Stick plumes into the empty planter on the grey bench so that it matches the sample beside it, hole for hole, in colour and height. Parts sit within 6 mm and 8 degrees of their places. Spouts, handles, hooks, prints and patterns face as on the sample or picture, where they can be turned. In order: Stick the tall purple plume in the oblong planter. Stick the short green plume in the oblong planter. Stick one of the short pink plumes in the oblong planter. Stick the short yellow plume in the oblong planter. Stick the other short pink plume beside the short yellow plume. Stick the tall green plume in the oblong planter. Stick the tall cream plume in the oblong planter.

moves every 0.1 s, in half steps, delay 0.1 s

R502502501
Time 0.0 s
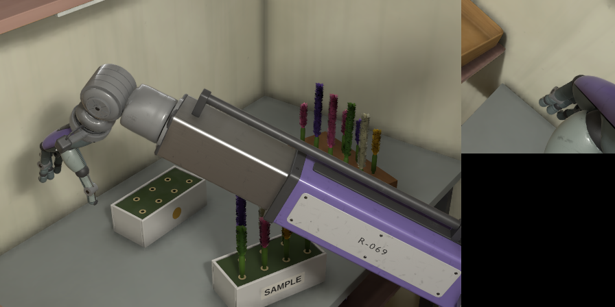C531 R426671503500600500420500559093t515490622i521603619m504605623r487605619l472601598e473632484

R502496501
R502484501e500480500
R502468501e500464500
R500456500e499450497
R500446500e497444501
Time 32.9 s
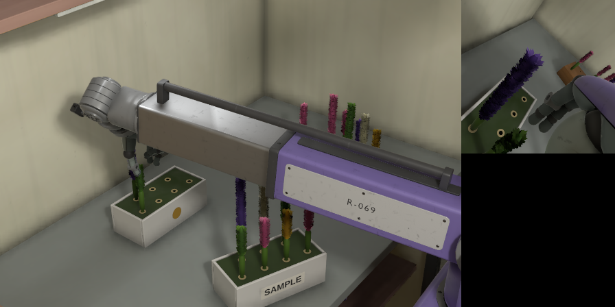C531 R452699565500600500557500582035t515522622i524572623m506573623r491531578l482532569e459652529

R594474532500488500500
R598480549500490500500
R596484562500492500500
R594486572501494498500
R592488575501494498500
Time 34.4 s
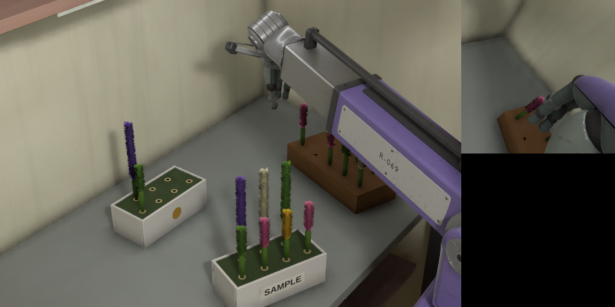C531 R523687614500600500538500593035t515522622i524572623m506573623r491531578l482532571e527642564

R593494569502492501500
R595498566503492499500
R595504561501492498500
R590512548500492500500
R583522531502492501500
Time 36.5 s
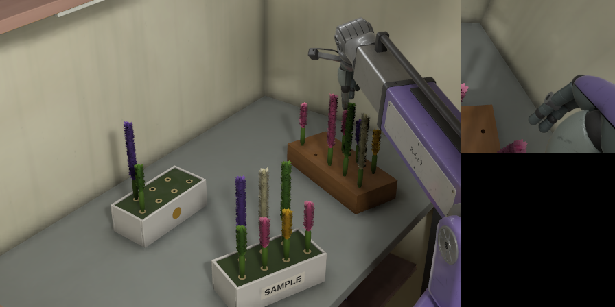C531 R562698632500600500524500597035t515522622i524572623m506573623r491531578l482532571e565651580

R502516496
R503532495t500503500i500498500m500498500
R502546496t500506500i500495500m500495500
R501550498t500504499i500498500m500498500
R501542498t500510497i500495499m500495498r500499497l501500498
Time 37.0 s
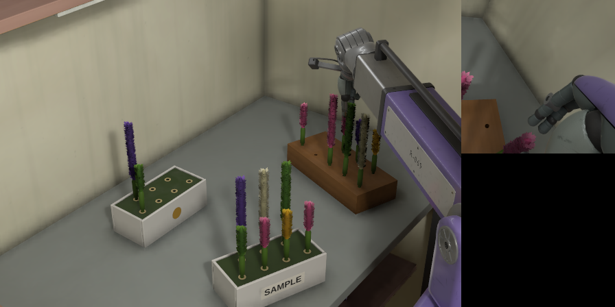C531 R563705632500600500524500597028t515526622i524569623m506570623r491531578l482532571e565656579

R501534498t500502500i500497500m500497500r500500499l500501500
R500520500t500502500i500496500m500496500
R500512500t500501501m500497501r500500501
Rt500503501i500496500m500496501
Rt500503500m500496500l501500501
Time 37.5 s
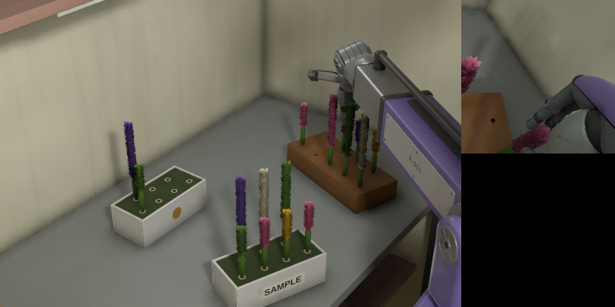C531 R563711631500600500524500597019t515531622i524565623m506565623r491531578l481533570e565662579

Rt500503499m500498499r500500499l501500500
Rt501510497i499495499m500495498r500499496l501499498
Rt501512496i499494499m500494498l501499496
Rt501516494i499491498m499491497r500499496l502499496
Rt502518492i499490497m499490496r500499496l502499496
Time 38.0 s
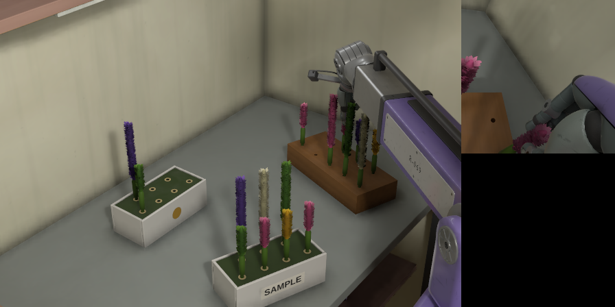C531 R563711631500600500524500597011t516535621i523561623m506561622r492530576l482532567e565662579

R500500500t502519492i498489497m499490496r500499496l502500496
R500494500r500499496l501499496
R501482498r500499496l501499496
R501468498i498488497r500499496l500499496
R500456500
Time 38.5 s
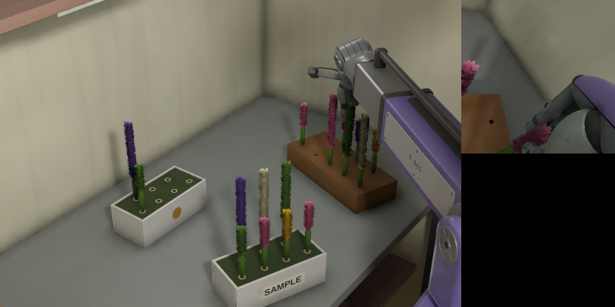C531 R563708631500600500524500597009t515536621i523561623m505559622r492529571l484530561e565660579

R500446500r500499496
R500454500t502519492r500500496l500501498
R500468500
R500484500
Ri498490497r500500497
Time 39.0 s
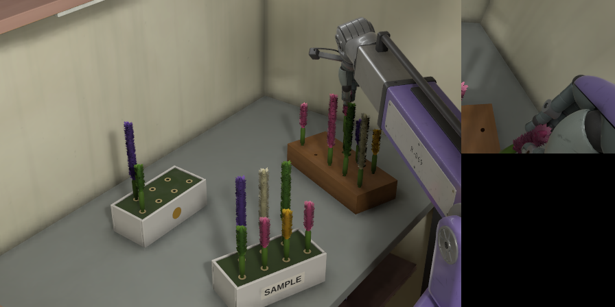C531 R563697631500600500524500597009t515535621i523560622m505559622r492528566l483531557e565651579

hold
hold
R486496506500498500500
R464488513500496500500
R440482512500494500500
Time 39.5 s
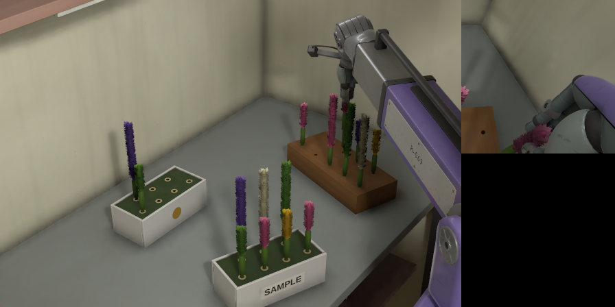C531 R561696632500600500523500597009t515535621i523560622m505559622r492528565l483531557e565650580

R422482503500490500500
R408482483500486500500
R399484465500484500500
R395486450500482500500
R399490443500482500500
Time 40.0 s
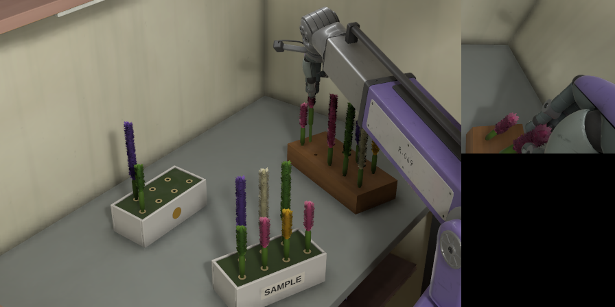C531 R539691629500600500513500599009t515535621i523560622m505559622r492528565l483531557e549645579

R402492437500482500500
R403494435499482502500
R403494435499480502500
R404496436499480502500
R414498443499484502500
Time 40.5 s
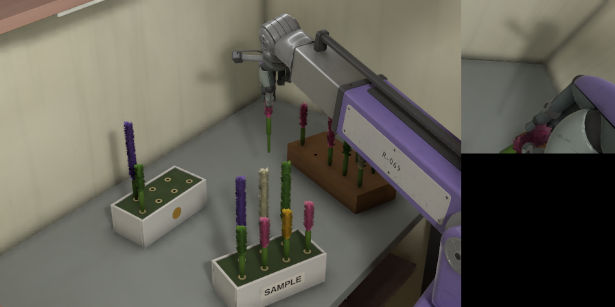C531 R513689613501600500496500600009t515535621i523560622m505559622r492528565l483531557e532644565

R422498450499486502500
R421498452500486500500
R417500447500484500500
R408500443499482502500
R404500438499482502500
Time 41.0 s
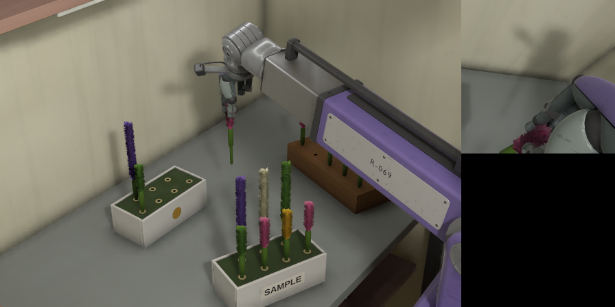C531 R491688599501600500483500598009t515535621i523560622m505559622r492528565l483531557e517643554

R402502437499482502500
R402504437499482502500
R404508441499482502500
R410510443500482500500
R424514451500486500500
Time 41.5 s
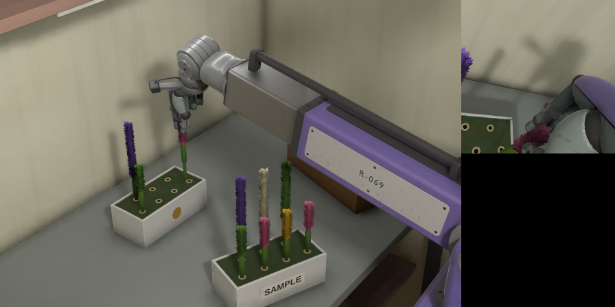C531 R466689583500600500467500595009t515535621i523560622m505559622r492528565l483531557e499643543

R441518461499488502500
R462522474499492502500
R477522484
R490514493
hold
